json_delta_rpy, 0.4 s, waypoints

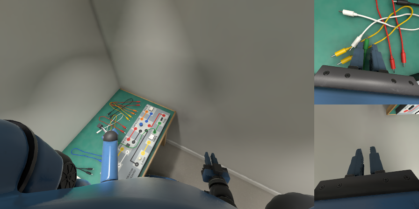R 284 -216 255, 87 0 -49, 0 100 0, 18. L 385 395 43, 36 42 -83, 76 -65 0, 18. Base. Camera 100 11 900, 57 9 -82, 16 -99 0

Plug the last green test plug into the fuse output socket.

{"right": {"position": {"x": 0.4, "y": 0.3, "z": -0.2}}, "left": {"position": {"x": 8.5, "y": 9.6, "z": -21.8}, "rotation": {"roll": -1.2, "pitch": 0.6, "yaw": -0.8}}, "base": {"forward": 0.1, "left": 0.0, "turn_left": 0.0}}
